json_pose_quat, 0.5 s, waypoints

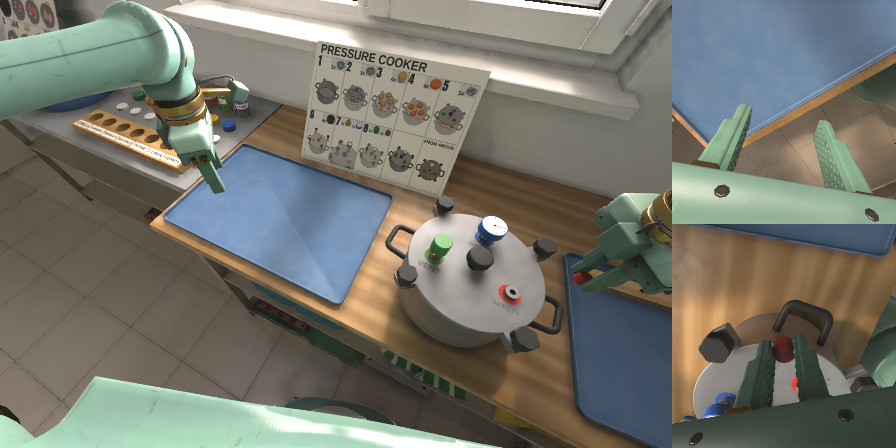R 371 -331 959, 1 0 -100, -99 -12 -1, 18. L 485 280 974, 1 -1 -100, -90 -44 -1, 56. Base. Head 8 54. Camera 158 10 1315, 58 8 -81, 14 -99 0
{"right": {"position": [0.371, -0.331, 0.959], "rotation": [0.003, -0.748, 0.663, -0.005], "gripper": 0.018}, "left": {"position": [0.485, 0.280, 0.974], "rotation": [0.000, 0.847, -0.531, 0.007], "gripper": 0.056}, "base": [0.000, 0.000, 0.000], "head": [0.141, 0.944]}

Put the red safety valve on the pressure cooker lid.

{"right": {"position": [0.354, -0.243, 0.950], "rotation": [0.004, -0.688, 0.726, 0.004], "gripper": 0.000}}
